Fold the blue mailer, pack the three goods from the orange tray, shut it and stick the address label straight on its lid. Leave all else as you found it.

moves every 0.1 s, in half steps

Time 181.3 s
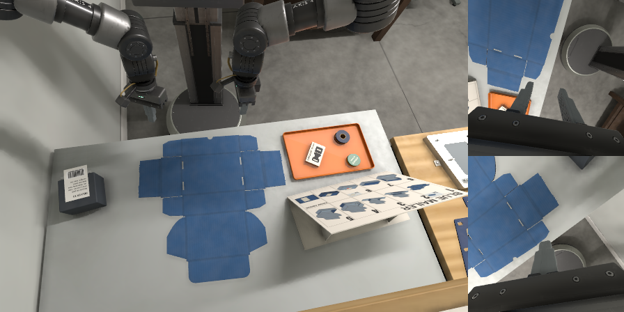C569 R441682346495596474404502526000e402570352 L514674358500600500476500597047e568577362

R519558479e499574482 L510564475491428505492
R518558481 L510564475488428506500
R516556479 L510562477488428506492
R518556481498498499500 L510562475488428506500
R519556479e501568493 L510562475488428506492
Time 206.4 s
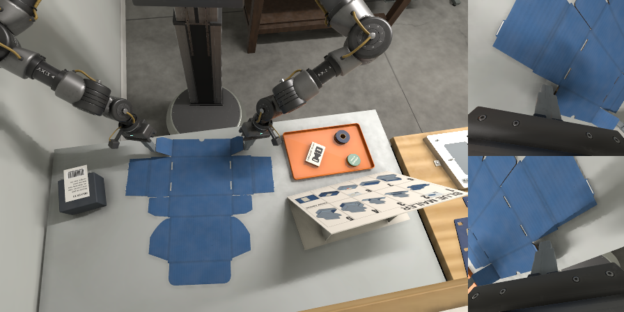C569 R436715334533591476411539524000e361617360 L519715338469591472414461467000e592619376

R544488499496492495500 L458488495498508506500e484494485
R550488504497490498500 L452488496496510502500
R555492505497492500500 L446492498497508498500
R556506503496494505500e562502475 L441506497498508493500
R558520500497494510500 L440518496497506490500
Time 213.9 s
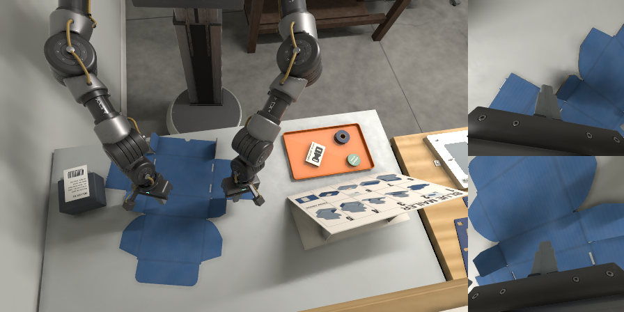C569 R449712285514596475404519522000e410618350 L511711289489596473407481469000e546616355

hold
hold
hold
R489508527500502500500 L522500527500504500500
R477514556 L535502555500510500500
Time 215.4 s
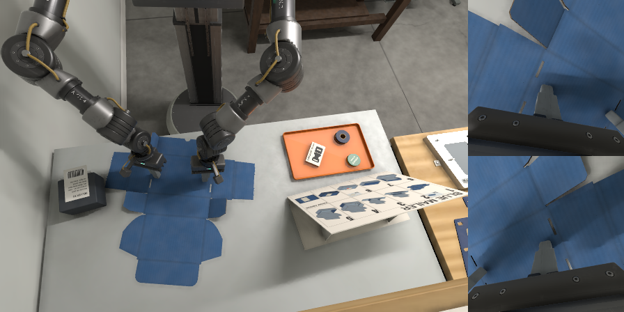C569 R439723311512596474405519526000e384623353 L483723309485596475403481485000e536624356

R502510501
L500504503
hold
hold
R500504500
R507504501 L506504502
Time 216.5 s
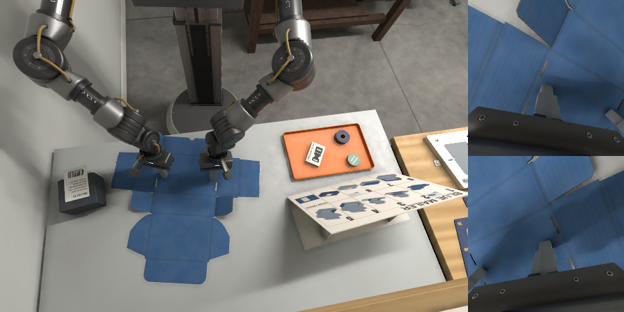C569 R447723312513596474404518521000e391624352 L491723312486595474404480482000e545623357

R564506509501492498500 L564506519501492498500
R562506508500492500500 L561506519501492498500
R555506507501494498500 L555508517501492498500
R549506505501494498500 L549506515
R534506501 L535506510501496498500
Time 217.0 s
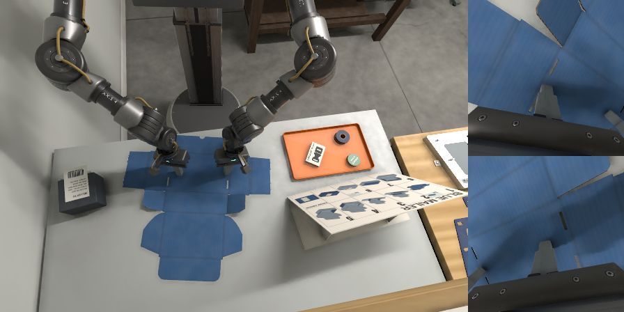C569 R460724314514596475403518516000e402626352 L504723317488595473405481476000e558622359

R520506500498498499500
hold
R501504498
hold
L502506501
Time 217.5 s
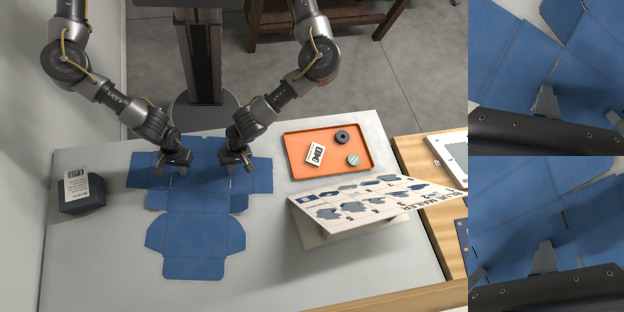C569 R463724315515596475403519515000e403626352 L506724317488596473405481474000e560622360

R503504500501496498500 L502504507500496500500
R503504500501492498500 L502504514500492500500
R502504501500490500500 L502506520502490501500
R502504501500490500500 L501506521502490501500
hold
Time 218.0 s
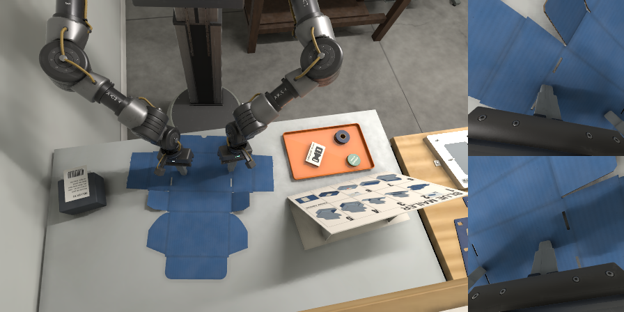C569 R463724315516596476402519509000e403626352 L507723320490595472407481469000e562623360

hold
hold
hold
R472484491500504500500
R441466485501508498500e446470494 L502502501
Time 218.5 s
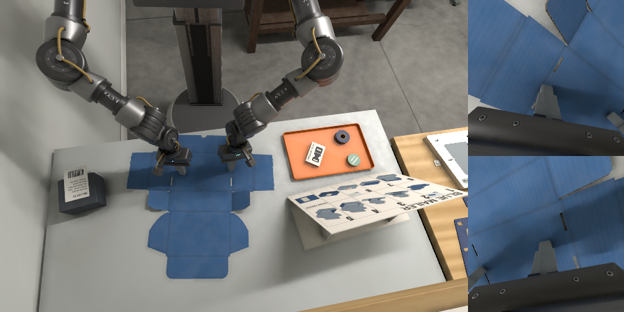C569 R460722314516596476402519509000e401625352 L507724321490595472407481468000e562623360

R413464475500512497500e424466497 L524484488502500504500
R400478475500514497500 L552466472502498507500
R396488475501514498500 L576462455501498511500
R401490471502516497500 L586474448500500513500e561474519
R413494455502516497500 L586484435502500514500
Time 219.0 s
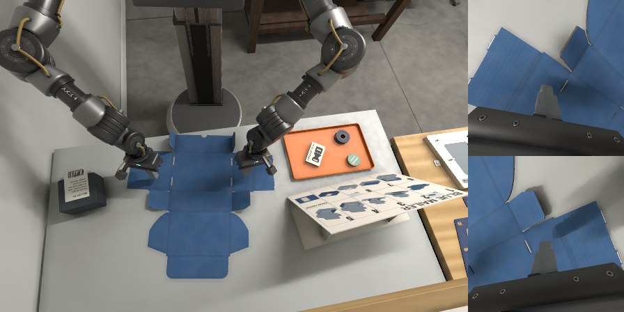C569 R436717308516596475405521522000e382619353 L522717312483595473409474467000e573618364

R426502435502516497500 L573486422502498514500
R451512419501516498500 L544492410502498514500
R474522419501514498500 L518502408500498513500
R497530445 L498518435
R510534475 L486528469
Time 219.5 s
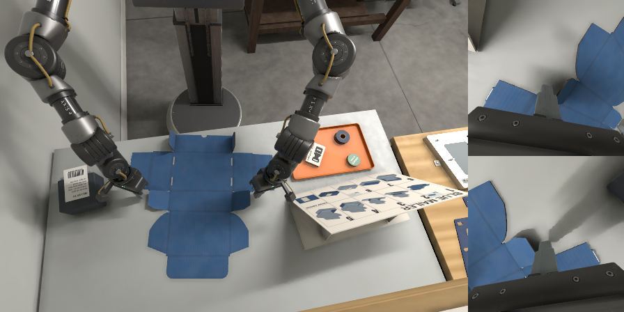C569 R428722291515596475408522532000e386623353 L530718293474593474413466465000e568620362

R519522495 L479524494
R522508502 L479510501
R519498502498500499500 L482500501499500502500
R516496499499500494500 L486500499
R514490498500498490500 L487496497499502504500
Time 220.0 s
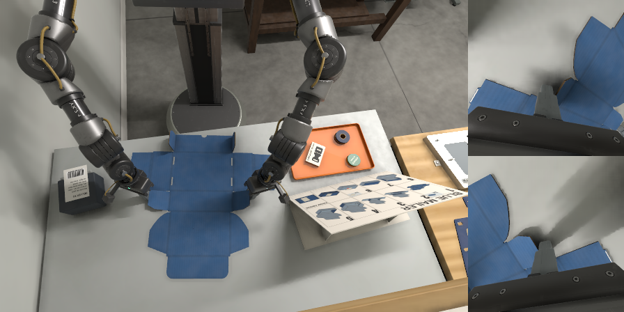C569 R432723291517595475408524531000e391625353 L525720293473593474413465466000e563623361

R516484499498496486500 L486490499499504504500
R517478501498496483500 L484486501498506506500
R522474502498496480500 L482482501498506506500
R527472501498494480500 L482482501497506508500
R530474501498494483500 L480482500498506506500
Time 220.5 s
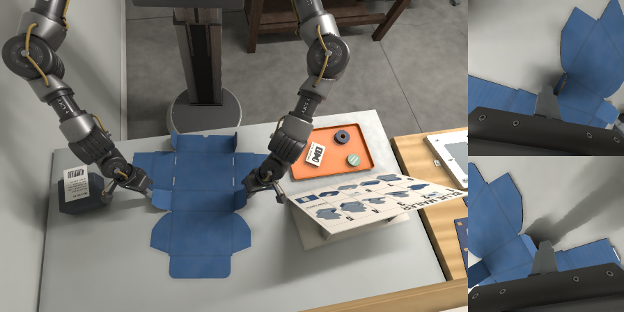C569 R437717291532591474412538527000e384624353 L521716293467591473413460471000e565622361

R534476499499494489500 L478484498498506503500
R537478498498494496500 L473484499497506500500
R546484500497492500500 L463488499498506499500
R554492502498492503500 L450494499497508498500
R560508501498492506500 L440506499498508493500
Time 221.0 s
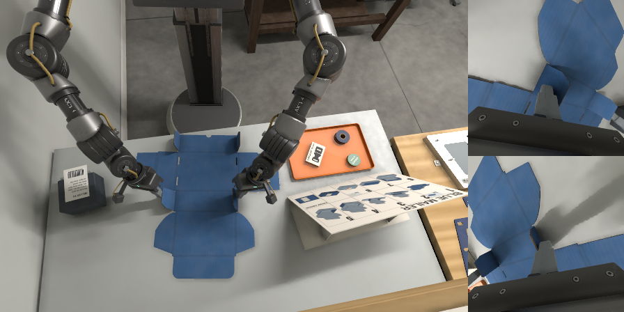C569 R448713291535590475411540521000e388623352 L512714292466590473411460477000e562620360

R558520500497494510500 L440518499497506490500
R550530501500496513500 L450528499499502489500
R540534501499500514500 L459534501500500487500
R542532498499500512500 L457530497501500488500
R546526496499500507500 L452522493501500493500
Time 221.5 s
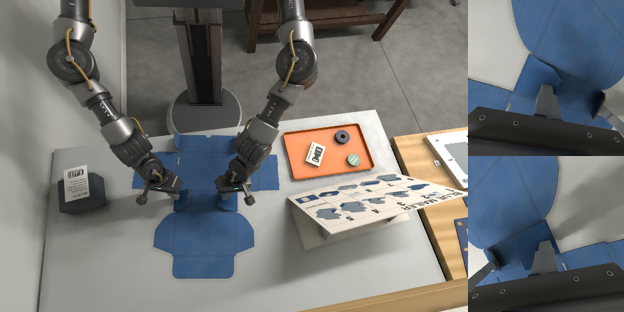C569 R460720291526593475407532519000e407626352 L500720291474593474408468478000e546624357

R535520494 L465518493
R515516497501500498500 L485518496499500502500
R504510498500500497500 L497514500
R498502499500500500500 L502510501
R476482502501502506500 L524492506502498494500
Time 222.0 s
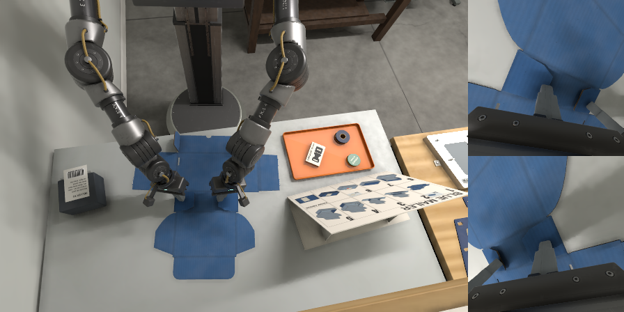C569 R463722290526593475407531519000e415629354 L497721291474593473408468479000e540626357

R448460505502506514500e449450481 L549468508503496487500
R428442505501510518500 L574448506502492481500e547438491
R429444506502510520500 L574442506502490481500e537438491
R452462503502508514500 L551462506501492486500e521464493
Le507490498
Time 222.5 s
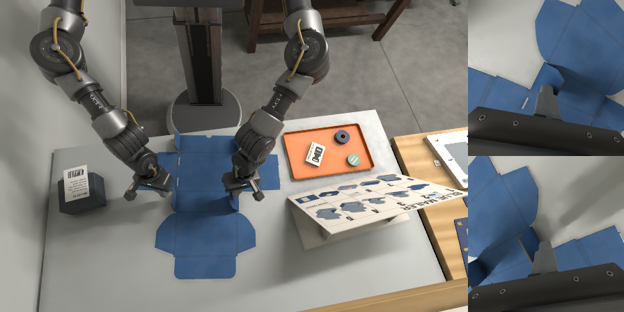C569 R449711292512596474405519525000e404617350 L511711293488596473406481473000e549615355

R496500499 L503502500501498498500
hold
hold
hold
hold
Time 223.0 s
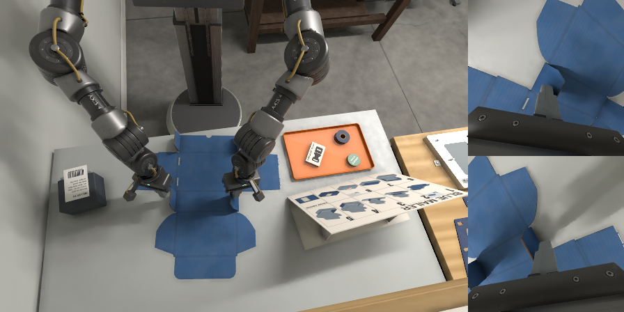C569 R449711291512596474405519525000e404617350 L511712292489596474406481472000e549615356

R506462515501490506514 L540502513501498496500
R517430533501482511535 L582504528501498488500
R547436560502478514500 L607510545501496486500
R579474581503478515540 L604514553500496487500
R595518584503478515539 L602520554500494487500
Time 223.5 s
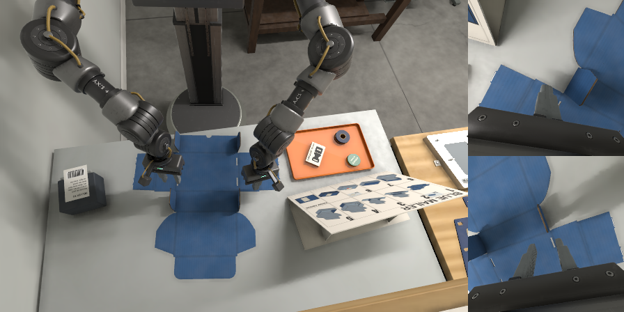C569 R460702304506597477401509511043e406609348 L532714301498596474405490469000e563613359

R591548568503480515540 L599522552501496486500e564492525
R579576549503482512529 L598522550501496486500
R564586532503484510500 L596520549499496484500
R536578518502490507500 L590522550501496486500
R517558508500494503500 L581524545500496487500
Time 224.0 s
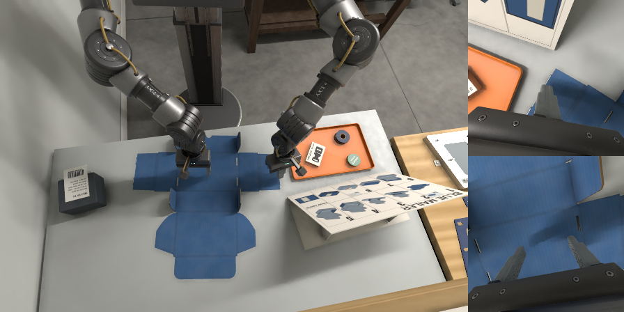C569 R475720313500598480400500498080e429620354 L555719314511596474406502466000e579613366

R503536500 L552528528501496493500
R498526499 L519532512501498496500
R498518499 L490524503
R497518500 L477512500
L474504500
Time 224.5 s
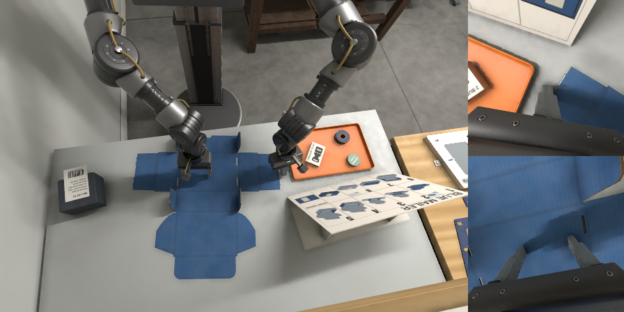C569 R475724313501598479400500497079e432624356 L557724317514596474407504464000e579616367

L480502497
L488498496
L491494495500500503500
L491490495499500507500
L491486495499500514500
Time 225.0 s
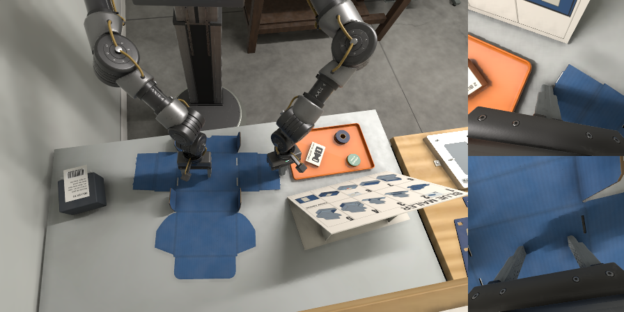C569 R475724313501598479400500497079e432624356 L556723317513596474407503464000e580616367

L491482495499500524500
L488478496500502533500
L484474495499502537500e552484530
L478468496499502537500
L469462494497508536500
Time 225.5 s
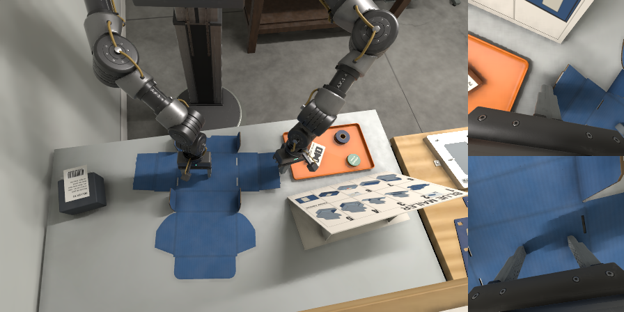C569 R475724313501598479400500497079e431624356 L554717317488596474409479465000e591613373

L459460494497516533500
L445468493494520528500
L435474492492522519500
L432466493494518511500
L435446492496512502500
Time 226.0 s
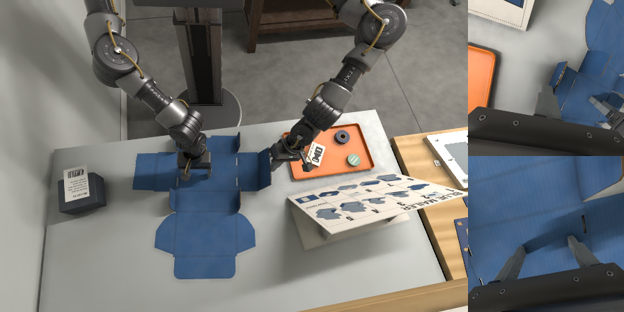C569 R475724313501598479400500497079e431624356 L542708316468591473409463480000e595611376

L432438493496510495500
L426442494498510493500
L418454495497512490500
L415468495497512490500e440472456
L409482493497512490500e430478456
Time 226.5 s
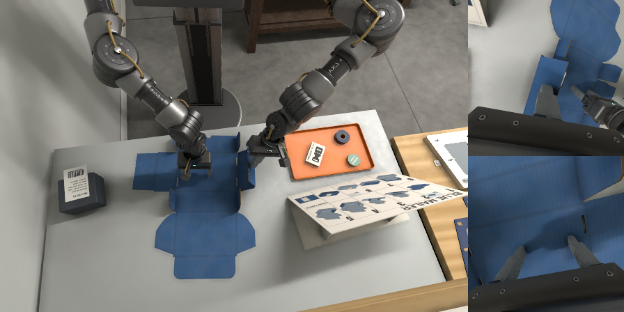C569 R475724313501598479400500497079e431624356 L523696315472592474405469490000e586603369

Re505506504 L409494493497510490500e423488455
L409508493497510490500
L424516497499510489500
L479488501500508490500
L541454506500504490500
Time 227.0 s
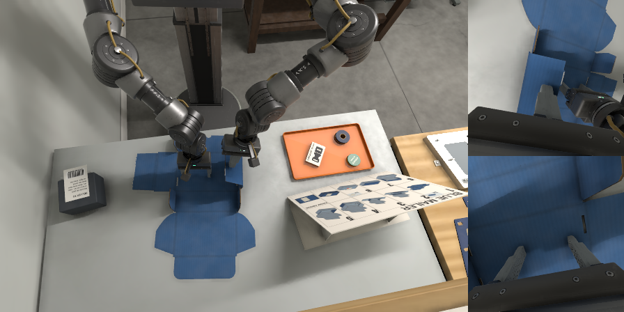C569 R475724313501598480400500497079e432624356 L509694315479594474403478498000e570601360

L580430511502500491500
L580432511502500491500
L552454505502500494500
L520482500
hold
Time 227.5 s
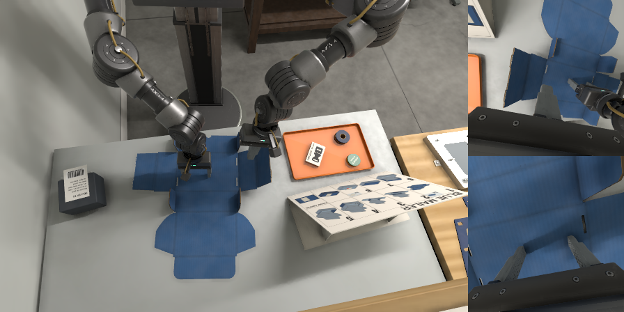C569 R475724313501598479400500497079e431624356 L521683317483595475402482498000e579590365

hold
hold
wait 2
L501504496
L502504494
hold
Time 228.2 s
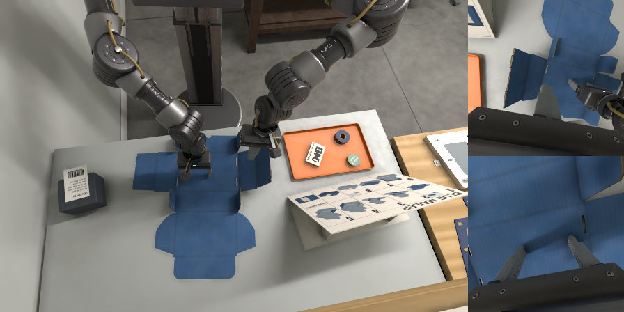C569 R475724313501598479400500497079e431624356 L522683317484595475402482497000e579591365

hold
hold
R470490502500504500482 L454514497504500485531
R439470503499510502460 L412530495507500475540e359496441
R404460499496514502460 L392554492506502472540e340518442
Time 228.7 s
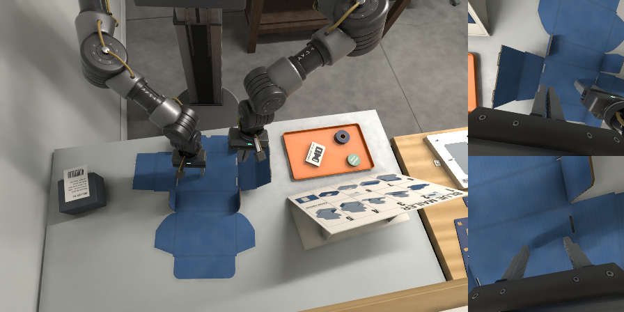C569 R469720313499598479400499501057e425622353 L512687316493597478400492497012e567590359

R384468503496516502460 L405574492504500478540e361546460
R381474506496518502460 L431598494501500488540e396572477
R388480507496518502465 L453612492500500497540
R388492501496518505500 L469616491500500500532
R383504498498516503500 L471608492
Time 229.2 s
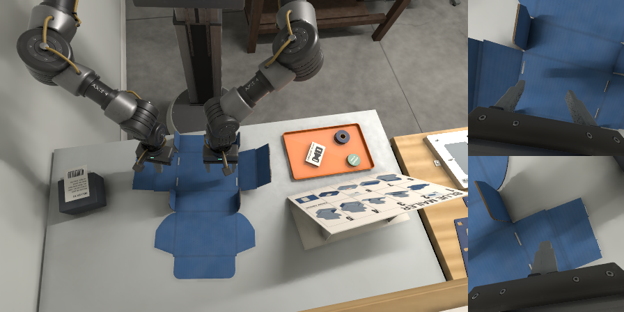C569 R439716314493597475401497516000e398616350 L497712314501598480400500497080e541607353

R380514495498516503500 L478584496
R380518495498518503500e421500514 L488558499
R388520497496518505500e429500516 L500536500
R404520496496516502500e439506516 L504526501
R438528498 L504520501
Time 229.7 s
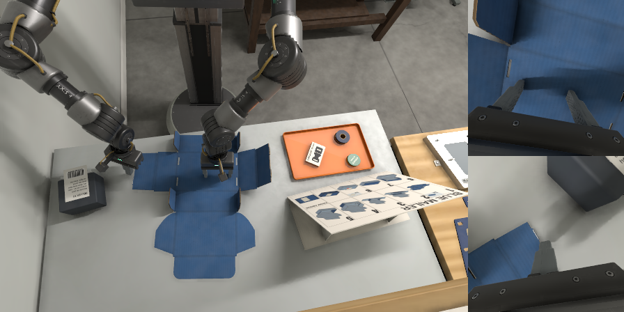C569 R412720313488596474405496530000e379616353 L495724314501598480400500497080e535618355

R472534496499504502500 L500516500
R504528498 L500518500
R520514498
R525504497
R522502497
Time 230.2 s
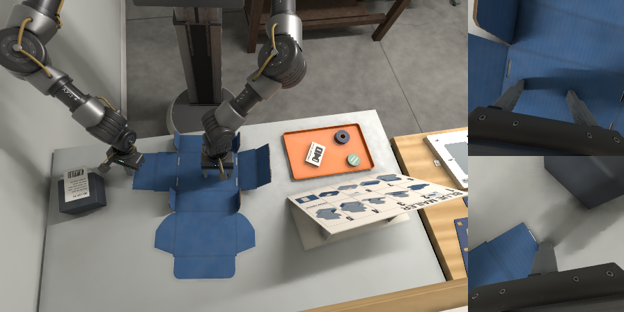C569 R414724313487596474405495531000e380620353 L495724314501598479400500497080e535619355

R512500497
R510494497
R508490496501498493500
R510486497501500486500
R510484497501500476500
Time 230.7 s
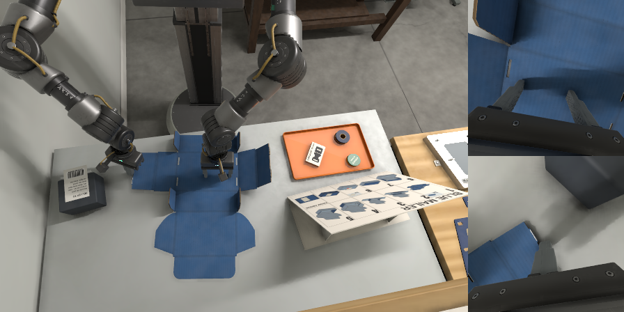C569 R414722313491596474405500531000e378619354 L495724314501598479400500497080e535619355

R512480497501500466500
R517474498501498463500
R520470498501498463500
R531466496500492464500
R541464496499484466500
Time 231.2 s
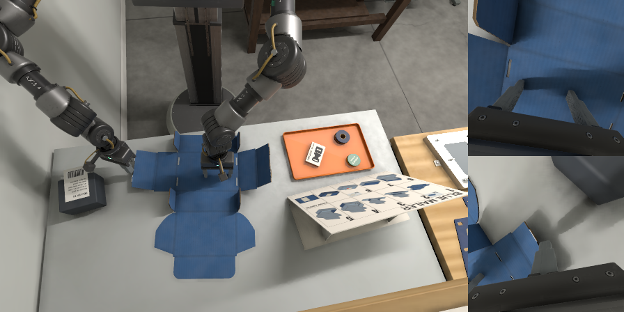C569 R417715313519595475408526529000e362617359 L495724314501598479400500497080e535619355

R555468495495478474500
R566476496493478479500
R571464497496482489500e517484488
R566446496497488498500e525466481
R568438497496490505500e542456472 L500516500500500500500
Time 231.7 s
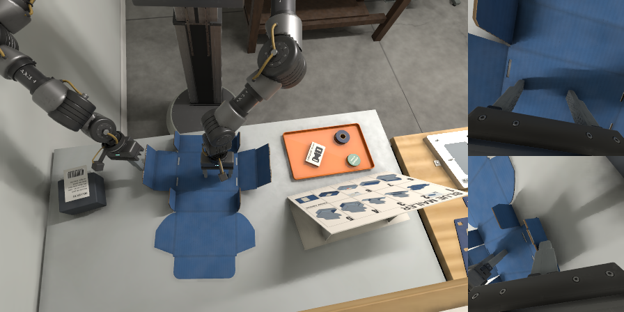C569 R432704313533591475408537514000e361613359 L495724314501598479400500497080e535619355

R574446496497490508500
R581456497497488510500
R588466498497488510500
R590482499497490510500
R591494497497490510500
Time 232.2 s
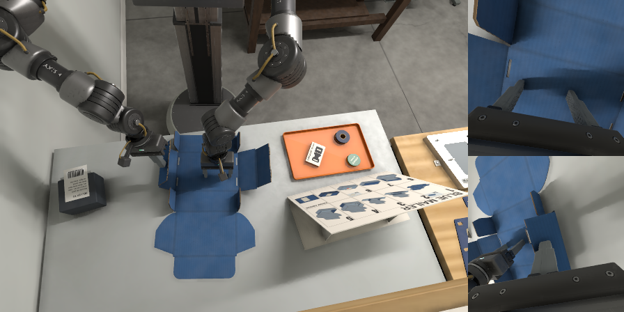C569 R452695313527593475404529504000e379606351 L495724314501598479400500497080e535619355

R588510498497488510500
R578514497497488510500
R519486502500492510500
R455450508503498510500e477446500
R422436525503500512500
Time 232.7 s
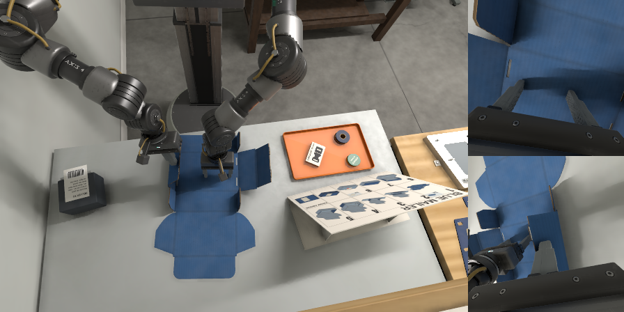C569 R457690315520595476402520498000e391602349 L495724314501598479400500497080e535618355

R426450549505500514500
R461484576506498515500
R494518596508500516500
R511538610508500519500
R514544612506500518500
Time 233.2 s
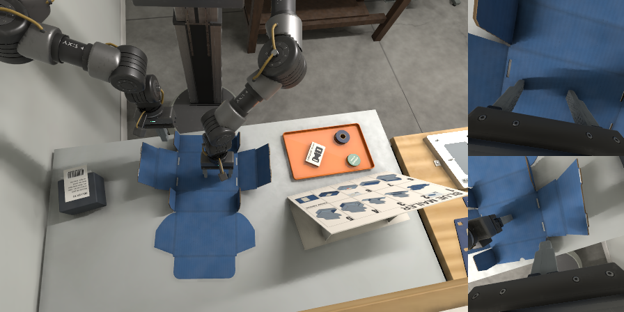C569 R452691339506598480400506498000e393597348 L495724314501598479400500497080e535619355

R515550608506498515500e567528492
R513560601506500512500e569540496
R514578587504500508500e561560499
R514586569e548572504
R509560540e526552505
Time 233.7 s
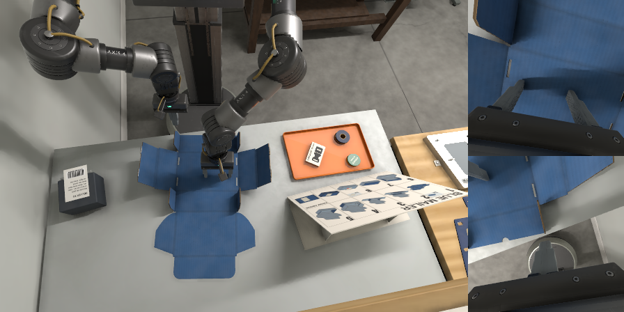C569 R455708359500598482400500498000e406611349 L495724314501598479400500497080e535618355

Re509520502
hold
hold
hold
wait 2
R499504494
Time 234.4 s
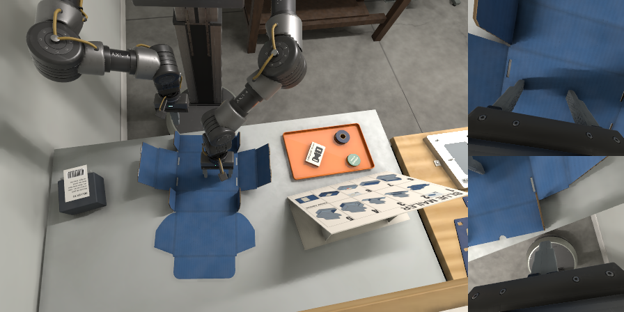C569 R455708360500598482400500498000e406611349 L495724314501598479400500497080e535619355

R501504493
hold
hold
hold
R499526494 L502520501
R500544487503500500500 L504522501
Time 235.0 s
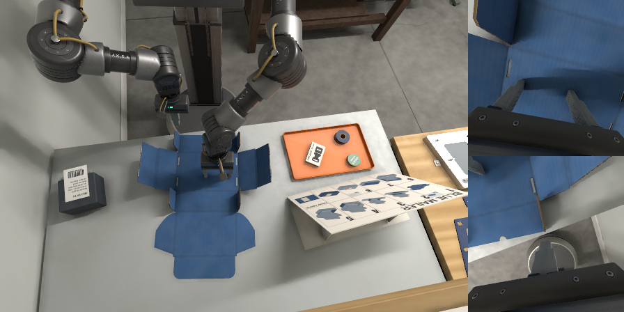C569 R455710359500598482400500498000e406612349 L495724314501598479400500497080e535619355

R501528470507500501500
R501490450513500500500
R502466438520500500500
R502460433526500500500
R502466428526500500500 L502524501
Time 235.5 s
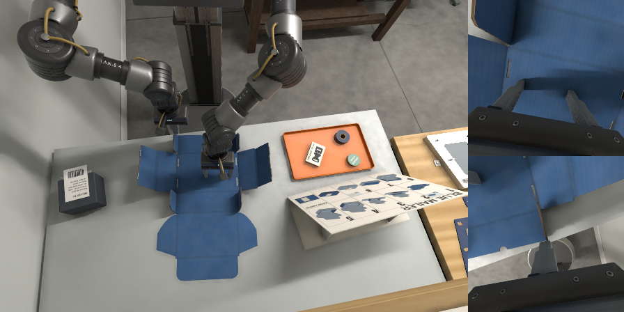C569 R455708349500600496400500498000e402610349 L495724313501598478400500497080e535619355

R501476420526500500500
R501494417523500500500
R502510416520500500500
R500528422519500502500
R500542429517500501500
